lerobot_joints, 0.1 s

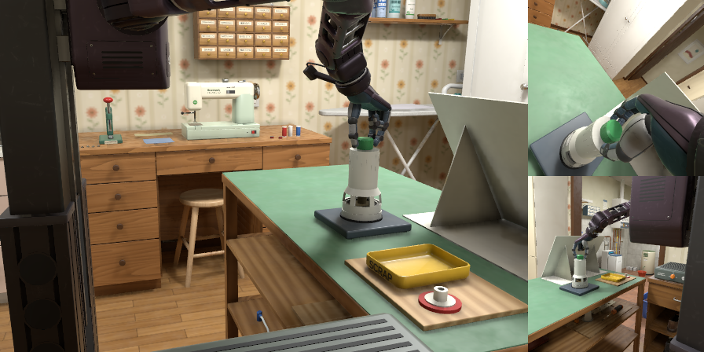R joints 99 40 -118 116 49 -49 72, 495 -70 175, -1 0 -100, 92 40 -1, 36, tips 12 15 105, 20 64 106, 5 64 105, -8 34 55, -18 33 48. Torso joints 770. Base. Camera 93 -977 334, 21 95 -23, 98 -21 0
{"j1.pos": 99.3, "j2.pos": 39.9, "j3.pos": -118.3, "j4.pos": 115.8, "j5.pos": 49.0, "j6.pos": -48.7, "j7.pos": 72.0, "grip.pos": 45, "thumb_x.pos": 12.5, "thumb_y.pos": 15.0, "thumb_z.pos": 104.6, "index_x.pos": 19.8, "index_y.pos": 63.7, "index_z.pos": 105.7, "middle_x.pos": 5.0, "middle_y.pos": 63.6, "middle_z.pos": 105.1, "ring_x.pos": -8.5, "ring_y.pos": 34.0, "ring_z.pos": 55.2, "little_x.pos": -18.2, "little_y.pos": 33.3, "little_z.pos": 48.3, "t1.pos": 770.2, "forward.pos": 0.0, "left.pos": 0.0, "turn_left.pos": 0.0}

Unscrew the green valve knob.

{"j1.pos": 97.6, "j2.pos": 32.3, "j3.pos": -115.8, "j4.pos": 116.8, "j5.pos": 47.1, "j6.pos": -72.3, "j7.pos": 103.3, "grip.pos": 44, "thumb_x.pos": 12.1, "thumb_y.pos": 14.8, "thumb_z.pos": 104.6, "index_x.pos": 20.3, "index_y.pos": 64.3, "index_z.pos": 105.6, "middle_x.pos": 5.0, "middle_y.pos": 63.4, "middle_z.pos": 105.1, "ring_x.pos": -8.5, "ring_y.pos": 34.0, "ring_z.pos": 55.4, "little_x.pos": -18.2, "little_y.pos": 33.2, "little_z.pos": 48.7, "t1.pos": 769.9, "forward.pos": -0.1, "left.pos": 0.1, "turn_left.pos": 0.0}
